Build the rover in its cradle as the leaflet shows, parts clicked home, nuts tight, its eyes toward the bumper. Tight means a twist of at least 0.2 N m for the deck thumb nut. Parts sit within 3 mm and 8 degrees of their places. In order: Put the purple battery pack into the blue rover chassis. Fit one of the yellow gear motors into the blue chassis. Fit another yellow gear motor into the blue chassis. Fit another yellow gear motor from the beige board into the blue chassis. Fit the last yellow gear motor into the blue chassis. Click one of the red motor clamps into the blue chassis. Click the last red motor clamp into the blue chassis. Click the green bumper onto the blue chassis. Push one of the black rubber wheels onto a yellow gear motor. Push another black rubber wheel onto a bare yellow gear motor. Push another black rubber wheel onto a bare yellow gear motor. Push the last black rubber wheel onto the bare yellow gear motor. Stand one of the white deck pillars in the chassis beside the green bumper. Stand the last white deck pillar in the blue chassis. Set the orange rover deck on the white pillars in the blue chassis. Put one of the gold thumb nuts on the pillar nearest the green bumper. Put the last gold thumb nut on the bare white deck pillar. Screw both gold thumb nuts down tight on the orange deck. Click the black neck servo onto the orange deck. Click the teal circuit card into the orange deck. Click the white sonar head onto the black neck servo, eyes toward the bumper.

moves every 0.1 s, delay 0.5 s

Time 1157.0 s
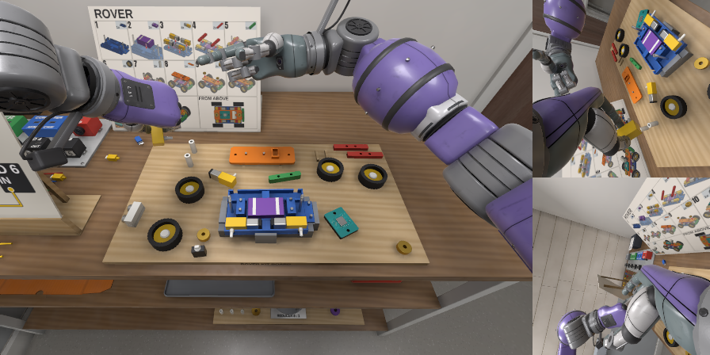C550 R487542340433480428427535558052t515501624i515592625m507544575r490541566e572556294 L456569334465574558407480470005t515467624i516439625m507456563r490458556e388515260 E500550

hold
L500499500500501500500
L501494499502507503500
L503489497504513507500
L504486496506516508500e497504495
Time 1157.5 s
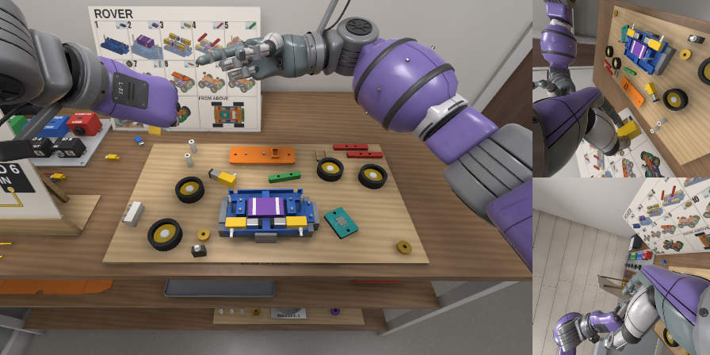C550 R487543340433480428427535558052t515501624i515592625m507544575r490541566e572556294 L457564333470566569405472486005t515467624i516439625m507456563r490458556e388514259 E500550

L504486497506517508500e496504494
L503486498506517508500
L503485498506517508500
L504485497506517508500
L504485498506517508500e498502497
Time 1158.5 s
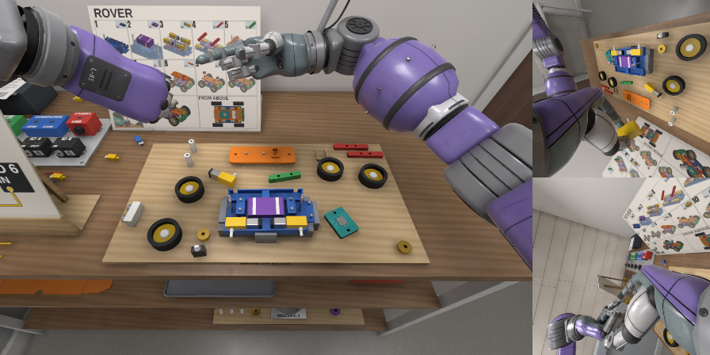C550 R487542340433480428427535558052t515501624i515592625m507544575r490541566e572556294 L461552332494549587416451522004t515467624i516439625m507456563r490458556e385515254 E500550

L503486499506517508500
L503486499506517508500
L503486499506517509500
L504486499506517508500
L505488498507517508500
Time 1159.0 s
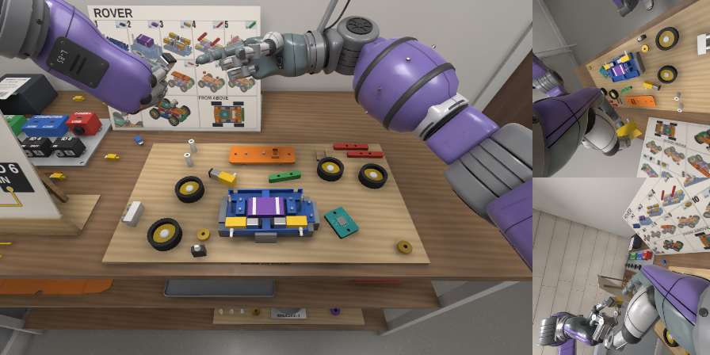C550 R487542340433480428427535558052t515501624i515592625m507544575r490541566e572556294 L463544330515539591434436539004t515467624i516439625m507456563r490458556e385514253 E500550

L506492498508517507500
L507497498509517507500
L508502498510516505500
L509507497510516504500
L510509496510516504500
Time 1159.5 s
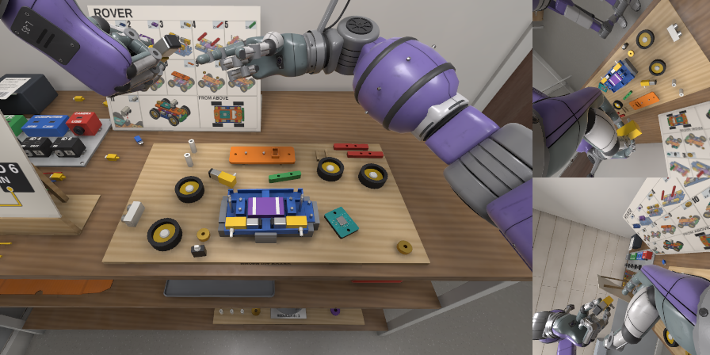C551 R487542340433480428427535558052t515501624i515592625m507544575r490541566e572556294 L466536330538533587458423548004t515467624i516439625m507456563r490458556e386513254 E500550

L511509498510515504500
L513508505507511503500
L515507511503506501500
L511504509501502500500
L504502503
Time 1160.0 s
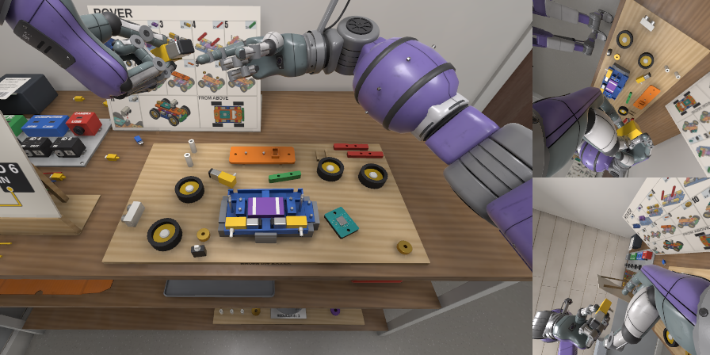C551 R487542340433480428427535558052t515501624i515592625m507544575r490541566e572556294 L471537328559524577480412543004t515467624i516439625m507456563r490458556e385516255 E500550

hold
hold
R504496497505498498500
R508493494511496495500
R509494493515496493500
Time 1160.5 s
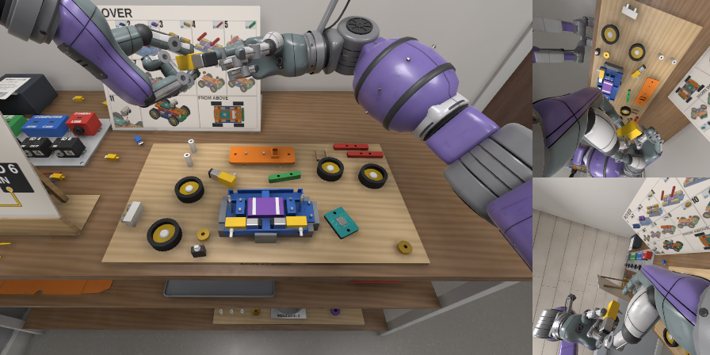C551 R487542340433480428427535558052t515501624i515592625m507544575r490541566e572556294 L477540330567520572486409538004t515467624i516439625m507456563r490458556e387516259 E500550

R508499494517495492500
R506506495517495492500
R505510496517495493500 L500499502499499500500t504474489r500499500
R504514496517495493500 L499495506496496499500
R504515496517495492500 L499491511492492498500
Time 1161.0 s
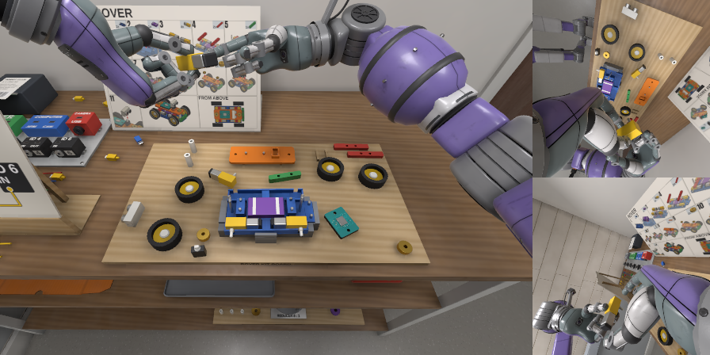C551 R490541338435494424426532560052t515501624i515592625m507544575r490541566e574552295 L477540330567520572486409538004t515467624i516439625m507456563r490458556e387516259 E500550

R504516495517495492500 L499492515489488497500
R504516496517495492500 L499495515488486496500
R504515496517495492500 L499503513488486496500
R503515495518495492500 L499510511487486497500
R503516495518495492500 L500516509487486497500
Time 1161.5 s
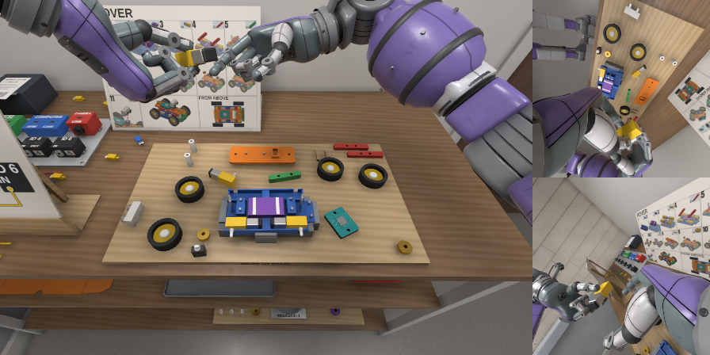C550 R493547335444526422425523562052t515501624i515592625m507544575r490541566e575548296 L477538333563523574482411543004t516467624i516439625m507456563r490457556e389515261 E500550

R503517495517495492500 L500519508487486496500e507496508
R503516495517495493500 L500521507487486496500e506499508
R503516494517495493500 L500521507487486496500e507500509
R504517495517495492500 L500521507488486496500
R503516495517495492500e509497497 L500521508488486496500
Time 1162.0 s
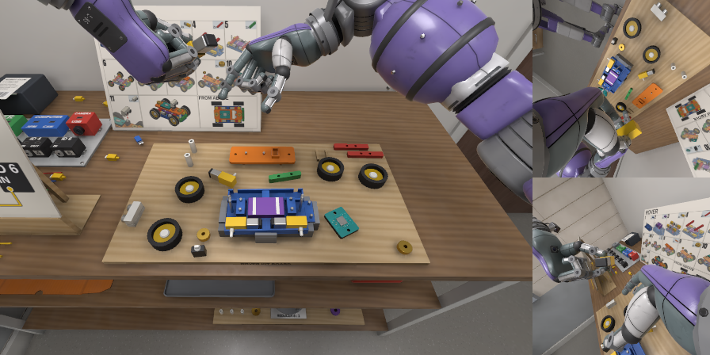C551 R495557333457557430422514561052t515501624i515592625m507544575r490541566e578546295 L475542340545538581465424555004t516467624i516439625m507456563r490457556e393512267 E500550

R503516494517495493500e511495496 L500521508487486496500
R503517494517495493500e511497495 L500521508487486497500
R504517494517495492500e510499495 L500522508487486497500
R504517493517495492500 L500521508487486496500
R504517493517495492500 L500521508487486496500
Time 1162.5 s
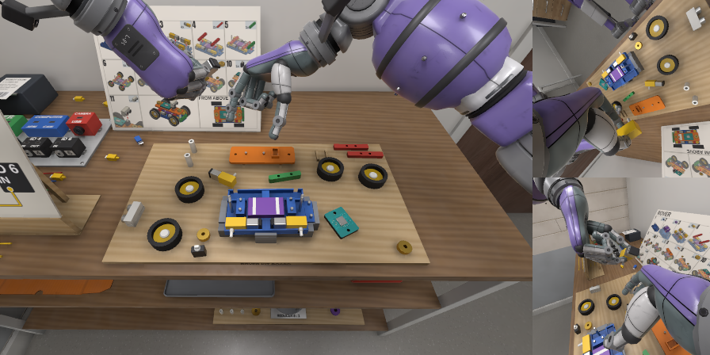C551 R498567331472581449418507557052t515501624i515592625m507544575r490541566e583546293 L475553344528554580445441559004t516467624i516439625m507456563r490457556e397513272 E500550

R504517492517495492500 L500522509487486496500
R505516492517495493500 L500521509488486496500
R505517492516495493500 L499521509488486496500
R504519493513496494500 L499521509487486496500
R502519496508498496500 L499521509487486497500
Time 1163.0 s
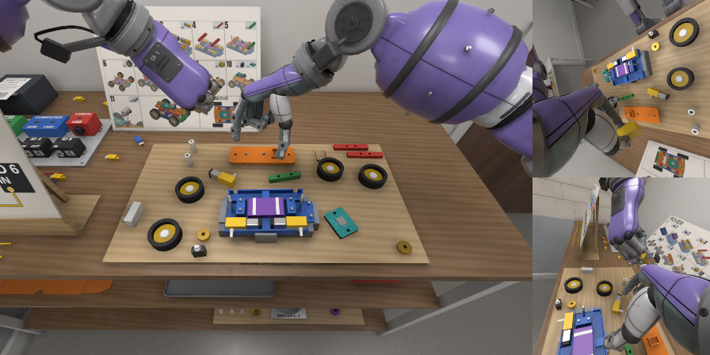C551 R500577329488596475414502550052t515501624i515592625m507544575r490541566e589545291 L474565348513571569427460555004t516467624i516439625m507456563r490457556e402515278 E500550

R501513498 L500522509487486496500e512506512
L499522509488486496500
L498521510488486496500
L499521510487486496500
L499521511487486496500
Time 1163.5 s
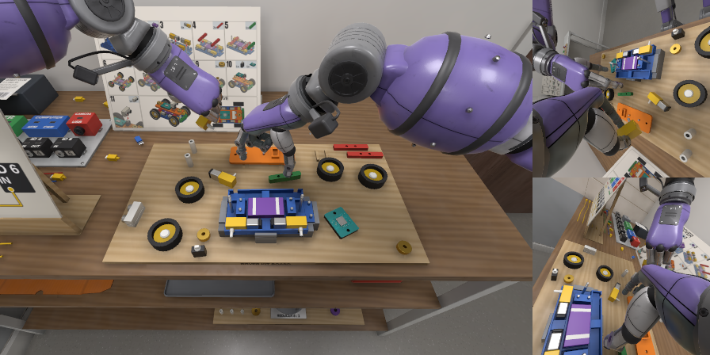C550 R503586326500600499410500544052t515501624i515592625m507544575r490541566e592548288 L473577352502585553412477541004t516467624i516439625m507456563r490457556e407520283 E500550

L499521511488486497500
L498522512488486497500
L498521512488486496500
L498521512487486496500
L498521512488487497500
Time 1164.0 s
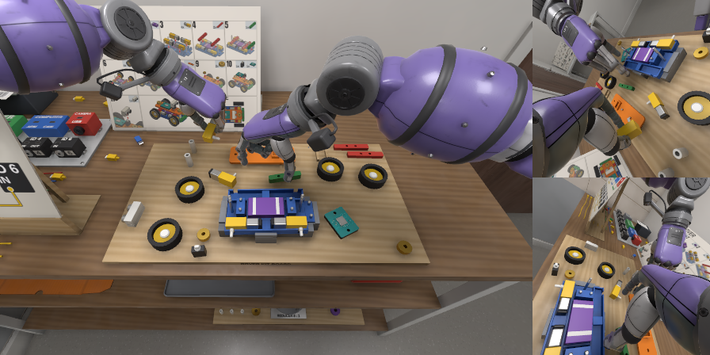C551 R503587326500600500410500544052t515501624i515592625m507544575r490541566e593548288 L473588356498594534403490524004t516467624i516439625m507456563r490457556e412524288 E500550

L498522510491490497500
L499520506494493498500e516513506
L499513503
hold
L500501500
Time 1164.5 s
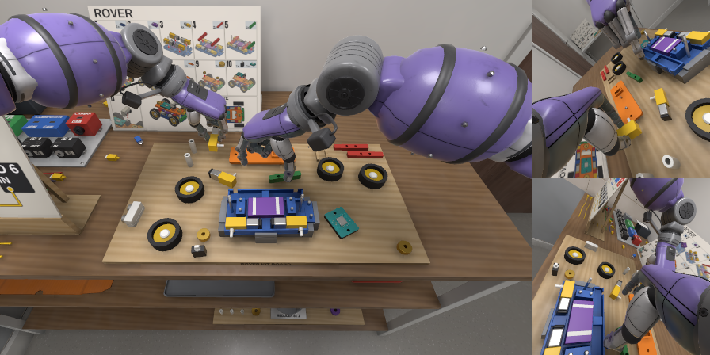C551 R503587326500600500410500544052t515501624i515592625m507544575r490541566e593548288 L472600361500600508400500498004t516467624i516439625m507456563r490457556e423535294 E500550

hold
L500498500500499500500
L501489498500496500500
L504479496500493500500
L507476493500487500500
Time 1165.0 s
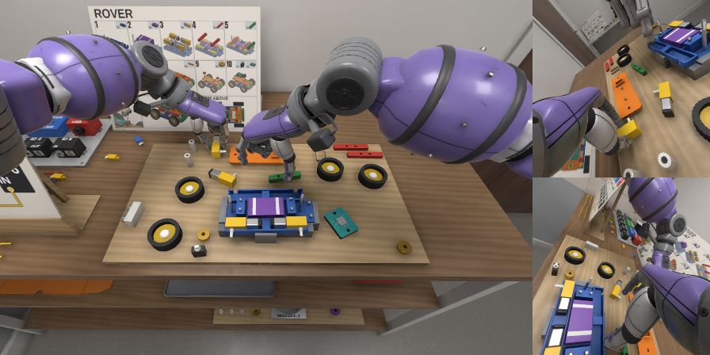C550 R503587326500600500410500544052t515501624i515592625m507544575r490541566e593548288 L472606363501600503400501491004t516467624i516439625m507456563r490457556e427539296 E500550

L509479490500483500500
L506483488500480500500e478471488
L502486487500480499500e480471487
L495490487500480499500e482471487
L489493486500480499500e483474485
L485494486500480500500e482478483
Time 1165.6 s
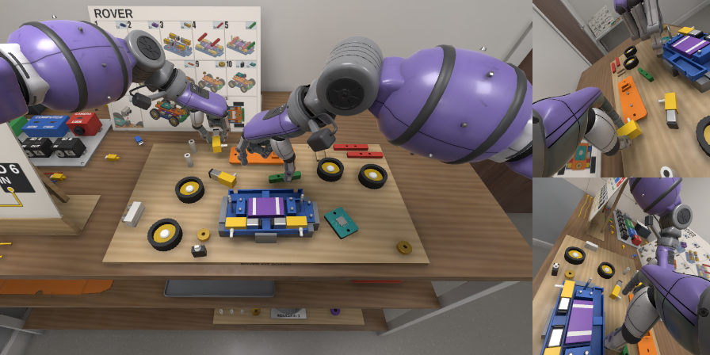C550 R503587326500600500410500544052t515501624i515592625m507544575r490541566e593548288 L474598361500600503403501477004t516467624i516439625m507456563r490457556e419530292 E500550

L482497485499481500500e482485483
L481498485499480500500e483487483
L481498485500480500500e484488483
L481500486500479500500e483495483
L480502487500479500500e480508483
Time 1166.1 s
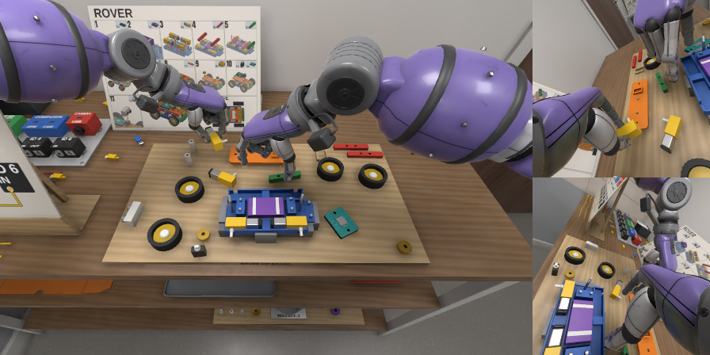C551 R503587326500600500410500544052t515501624i515592625m507544575r490541566e593548288 L472592354500600503417502444004t516467624i516439625m507456563r490457556e409516285 E500550

L480505490500479500500e479519484
L480507492500480500500e481522485
L480510493500480500500e485522488
L480512494500480500500t503475490
L479512495500480500500
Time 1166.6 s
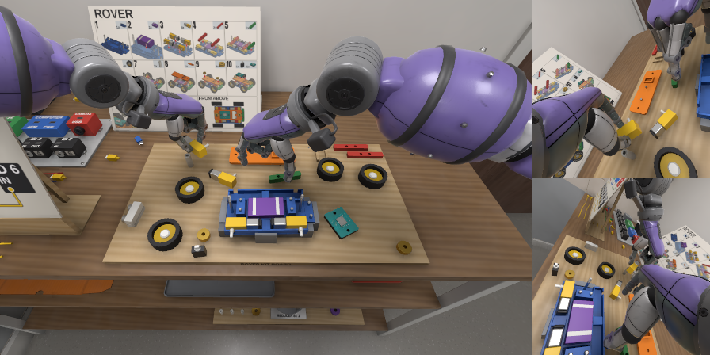C550 R503587326500600499410500544052t515501624i515592625m507544575r490541566e593548288 L462592346499600503442502419004t516467624i516439625m507456563r490457556e400513276 E500550

L480513494500480500500
L480513494500480500500
L481513495500481501500
L484515496500485501500
L490517497500490500500
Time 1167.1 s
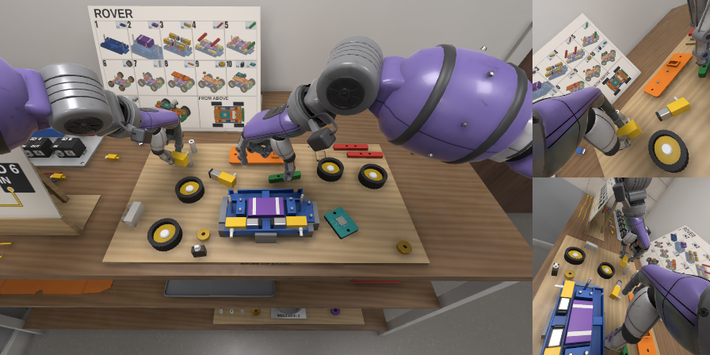C550 R503587326500600500410500544052t515501624i515592625m507544575r490541566e593548288 L452597342498600502474502403004t516467624i516439625m507456563r490457556e393523270 E500550

L495511499500495500500
hold
L500500500
hold
L500501499
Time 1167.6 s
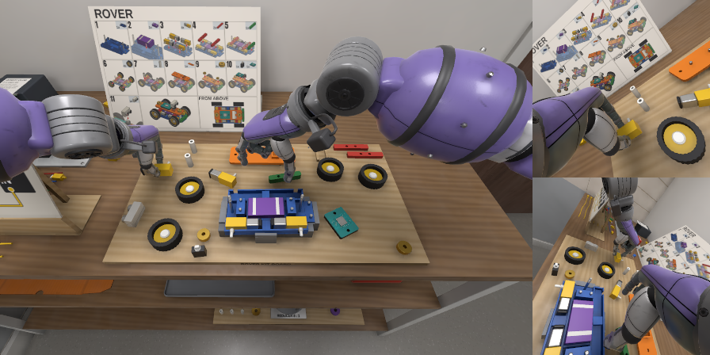C551 R503587326500600500410500544052t515501624i515592625m507544575r490541566e593548288 L442604339497600502506502400005t516467624i516439625m507456563r490457556e391528268 E500550

L501502500
L501503500
L501503500499501500500
L500503500
hold
hold
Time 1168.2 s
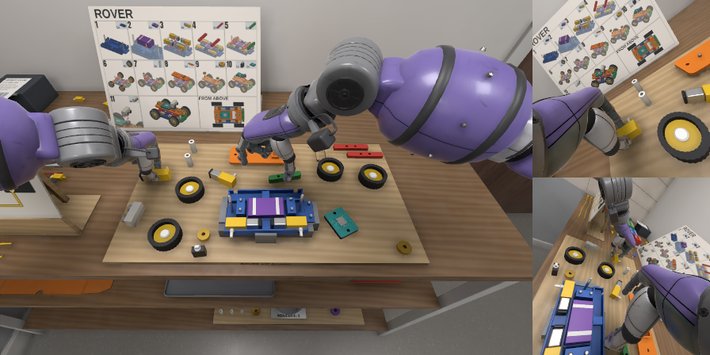C551 R503587326500600500410500544052t515501624i515592625m507544575r490541566e593548288 L441606339497600502509502400005t516467624i516439625m507456563r490457556e392529268 E500550

hold
R500494503495501502500 Lt501487496i502514495
R500488505490503505500 Lt500501500i500501500
R500484507486504507500 Li500499500
R500483508484505507500 Lt500501500i500498500
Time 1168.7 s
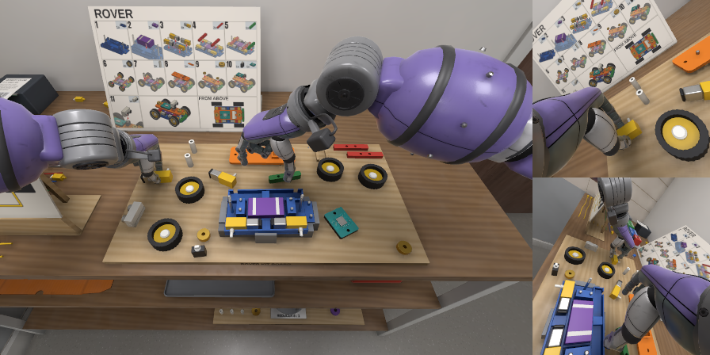C551 R503587326500600500410500544052t515501624i515592625m507544575r490541566e593548288 L442607339497600501508501400005t516467624i516439625m507456563r490457556e392529269 E500550

R500481508483505507500 Lt500501500i500498500
R500481507483505507500 L500499500t500502500i500498500
R501482507483505508500 L500498500t500506500i500495500m500500503r500502504
R500482506483505508500e494497505 L500496500t500505500m500501504r500501505e501495499
R500482506483505508500e494496505 L500494500i500497500m499500507r500501505
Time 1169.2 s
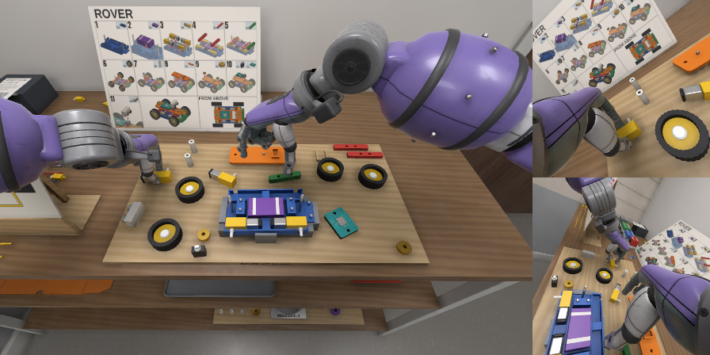C550 R502581328491598482413501549052t515501624i515592625m507544575r490541566e591547289 L442607339497600501508501400008t515469624i515437625m507456563r490457556e392529269 E500550

R501483506483505507500 L500492500500500499500m499500506r500501505
R501483506483505507500 L500490500m499500506r500501504
R500483505483505508500 L500489500499500498500t500501500i500499500m500501504r500501504
R500484505484504508500 L500490500m500500502
R501483505483505508500 L500492500m500500502
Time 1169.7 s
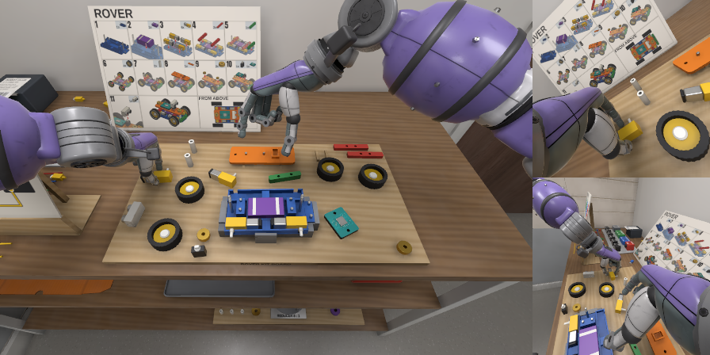C551 R502571330476586454417506555052t515501624i515592625m507544575r490541566e588545291 L442605339497600501508501400016t515475624i515432625m507456567r490458561e392527268 E500550

R501483505483505507500
R501483505483505507500 L500498500
R500484505483505507500
R500484505483505508500
R500484504483505508500
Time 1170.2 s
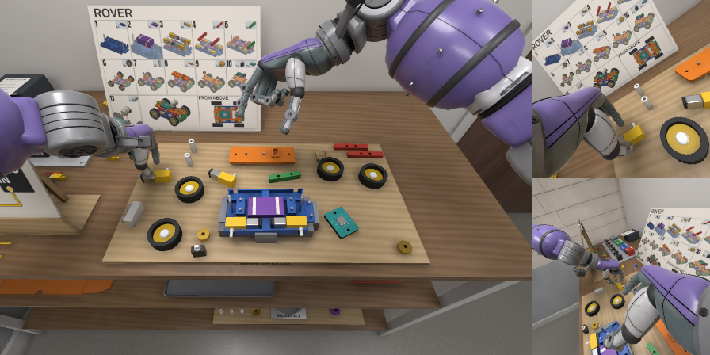C551 R502561332460564434421512560052t515501624i515592625m507544575r490541566e584546293 L442600339500600500508500400017t515475624i516430625m506457573r490459566e391526267 E500550

R500484504483505508500
R500484504483505507500e499501500
R500484504483505508500e501501499
R500484503483505508500e502504498
R500485503483505508500
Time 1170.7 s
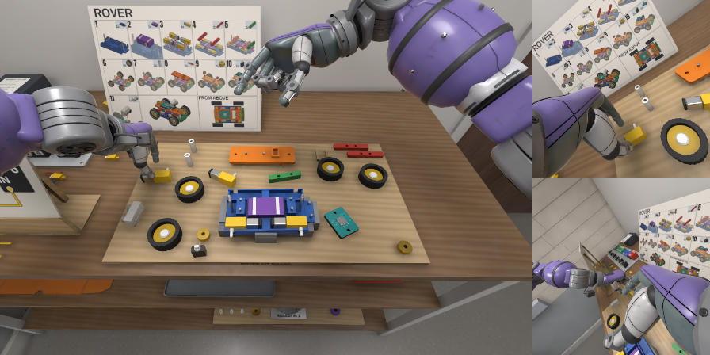C551 R501551334447535423424521562052t515501624i515592625m507544575r490541566e581548294 L442600339500600500508500400017t515475624i516430625m506457574r490459566e391525267 E500550

R499488505483505507500
R499491506483505507500
R498499507486504507500
R498504507489503505500e492515498
R499504505494502503500e493512499
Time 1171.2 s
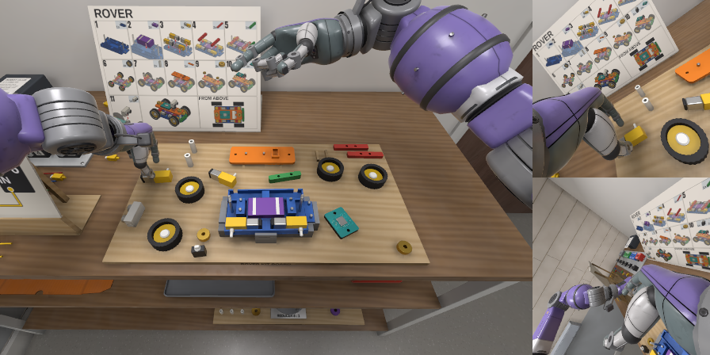C550 R501543336438507422426528561052t515501624i515592625m507544575r490541566e581549294 L442600339500600500508500400017t515475624i516430625m506457574r490459566e391526267 E500550

hold
R500500500
hold
L500501500
L500507500500499500500
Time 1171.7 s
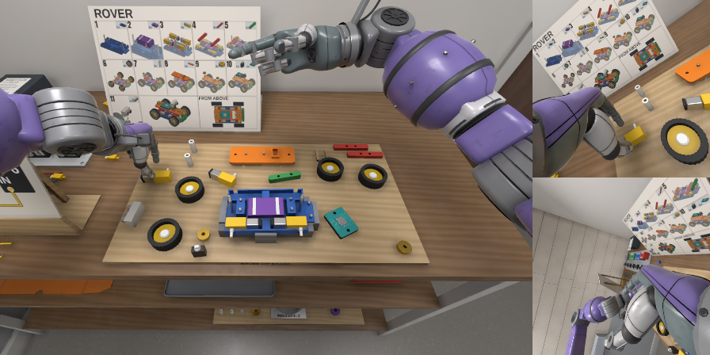C551 R500540340433480428427535558052t515501624i515592625m507544575r490541566e579556292 L442600339500600500508500400017t515475624i516430625m506457574r490459566e391526267 E500550

L500514500t500498500i500503500
L500517500t500496500i500505500
L500515500
L500509500t500496500i500505500
L500503500t500497500i500505500
Lt500497500i500505500
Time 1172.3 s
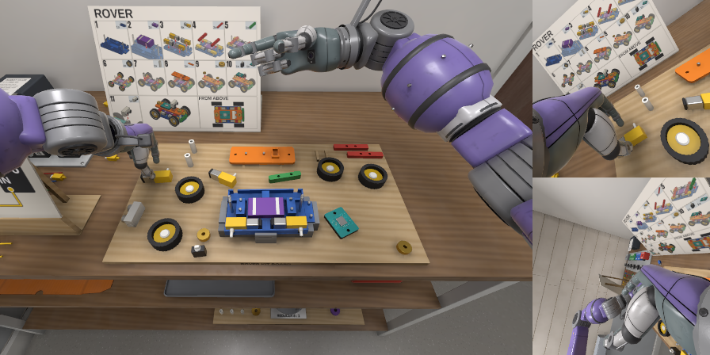C550 R500540340433480428427535558052t515501624i515592625m507544575r490541566e579556292 L442602339500600500509500400017t515475624i516430625m506457574r490459566e391527267 E500550

Lt500497500i500506500
Lt499500500i500502499
Lt501490497i502512496m500500498r500500499
R497500500 L500499500t502479492i504521491m500500497r500500497
R485502502 L501490500500503501500t503472489i505526488
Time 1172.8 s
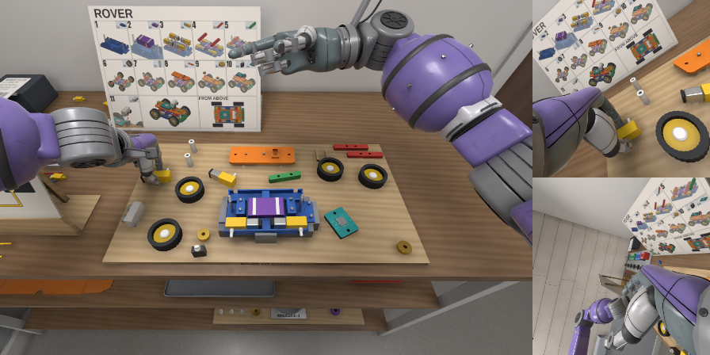C551 R500540340433480428427535558052t515501624i515592625m507544575r490541566e579556292 L442607339500600500509500400008t515470624i516437626m506457574r490459566e392529268 E500550

R473504504 L503481499500507503500m500500497r500500497e499487498
R470505501 L506479499500512505500i504526488m500500497r500500497
R474506497 L508483498499516507500m500500497
R485505497 L509485497499518509500m500500497r500500497
L509485497499518509500
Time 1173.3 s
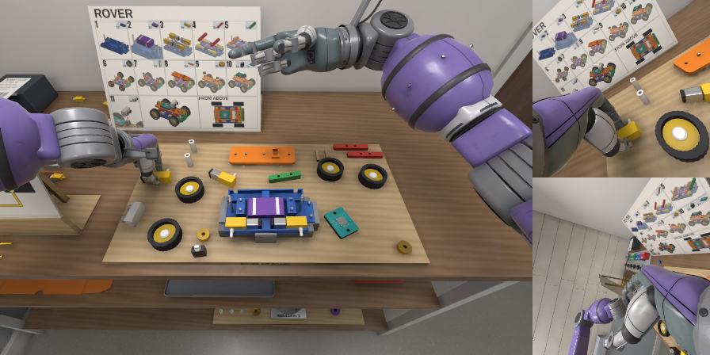C551 R499540340433480428427535558052t515501624i515592625m507544575r490541566e577556293 L442607339499600500508500400005t515468624i517440625m506457572r490459564e391528268 E500550

L509485497499518508500m500500497r500499497
L509486497498518508500
L508486497499518508500m500500497r500499498
L508486497500518509500e504487502
L508485497502518509500t504474490m500499497r500499498e502490500
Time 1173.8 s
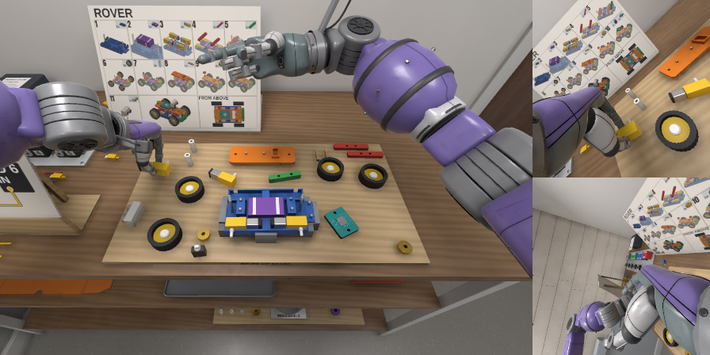C551 R487542340433480428427535558052t515501624i515592625m507544575r490541566e571557294 L445597338488599501483499401005t515468624i516440625m506456568r490459560e392522268 E500550

L508485497503517509500e500497499
L506486496504517508500e496500495
L505485496505517508500
L506484497506517508500
L506485496506517509500
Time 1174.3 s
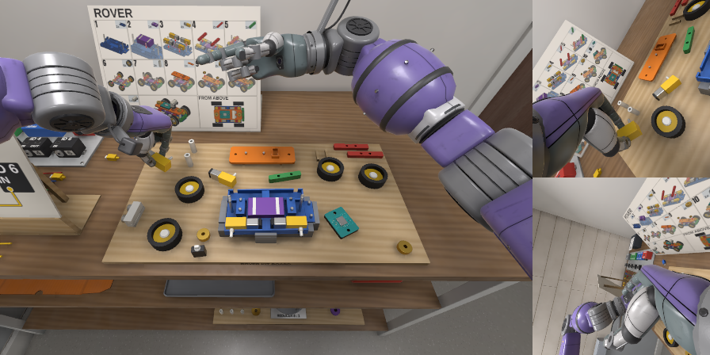C551 R487542340433480428427535558052t515501624i515592625m507544575r490541566e571557294 L449590337473596506453493412005t515468624i516440625m506456565r490458557e393516269 E500550

L506486496506517508500
L505486496505517508500
L505486496505517508500e496502494
L505485496506517508500
L505486496506517508500
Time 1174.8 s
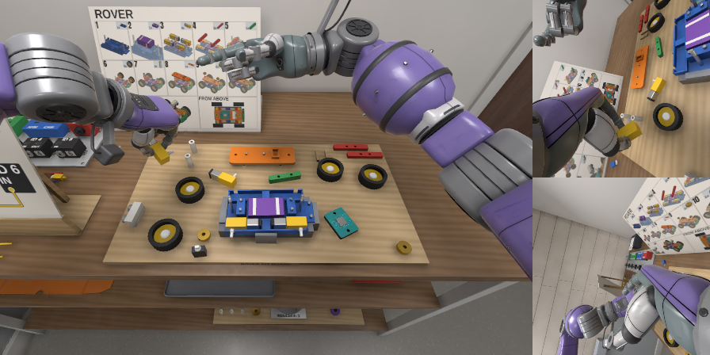C550 R487543340433480428427535558052t515501624i515592625m507544575r490541566e571557294 L451582336464590525429491430005t515468624i516440625m506455563r490457555e392515266 E500550

L505485497506517509500
L505486497506517509500
L504485497506517508500e495504493
L504486496506517508500e494504492
L503487497506516508500
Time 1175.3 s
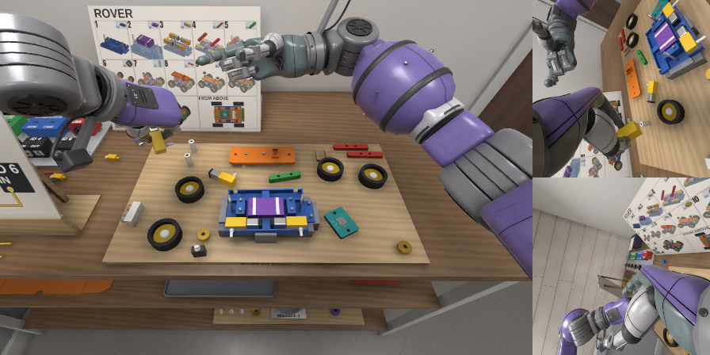C551 R487542340433480428427535558052t515501624i515592625m507544575r490541566e571557294 L454573334462580545413485453005t515468624i516440625m506455563r490457555e390514262 E500550

L502492498504510505500
L501497499
hold
hold
L502494499502507503500
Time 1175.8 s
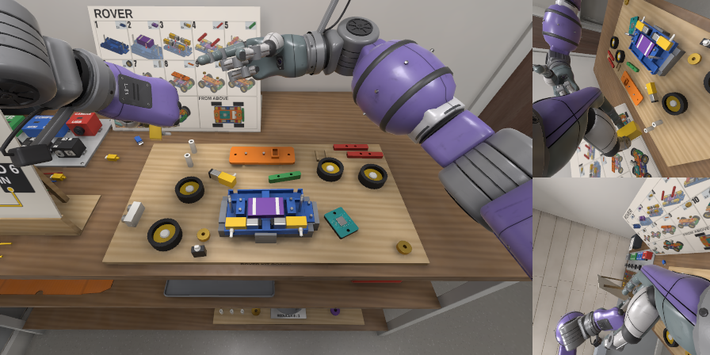C550 R488543340433480428427535558052t515501624i515592625m507544575r490541566e571557294 L457566333467569565405475479005t515468624i516440625m506455563r490457555e388514259 E500550

L504488498505514507500
L504485497506517509500e496502494
L504486497506518509500
L503487497506517508500
L503485498506517508500
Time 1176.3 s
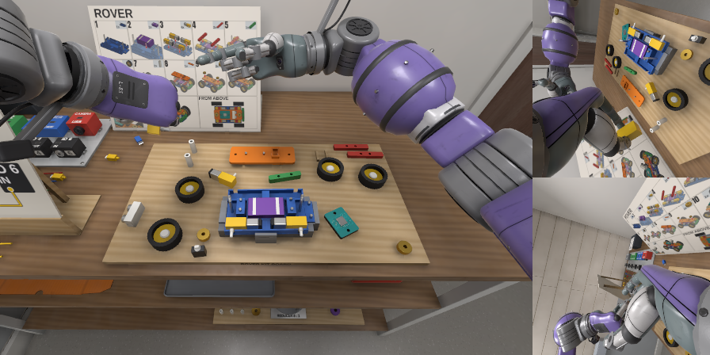C551 R487542340433480428427535558052t515501624i515592625m507544575r490541566e571557294 L457563333471565570405471487005t515468624i516440625m506455563r490457555e387514258 E500550

L503485497506517508500
L503485498506517508500e498504497
L503486498506517508500
L503486498506517509500
L504485498506518509500
